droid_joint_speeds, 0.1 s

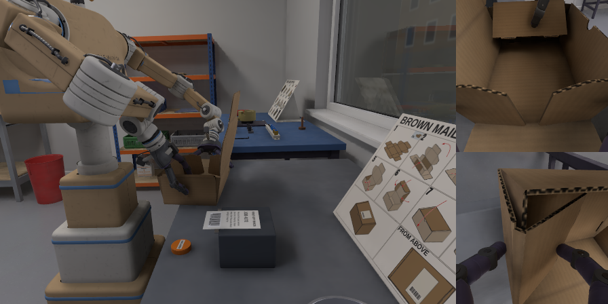R joints 59 34 -97 125 -51 -59 73, 322 -117 65, 44 28 -85, 5 94 34, 58, tips 0 -38 146, 0 37 147. L joints 53 33 -89 70 -33 35 117, 356 75 47, -11 -88 -47, -99 13 0, 126, tips 0 95 134, 0 -98 133. Torso joints 530. Base. Camera 465 -898 364, -2 97 -26, 100 1 -3

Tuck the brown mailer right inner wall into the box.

[0.00, 0.00, 0.00, 0.00, 0.00, 0.00, 0.00, 0.55, 0.000, 0.000, 0.000, 0.000, 0.000, 0.000, 0.00, 0.00, 0.00, 0.00, 0.00, 0.00, 0.00, 0.00, 0.000, -0.023, 0.015, 0.000, 0.034, 0.013, 0.000, 0.000, 0.000, 0.00]
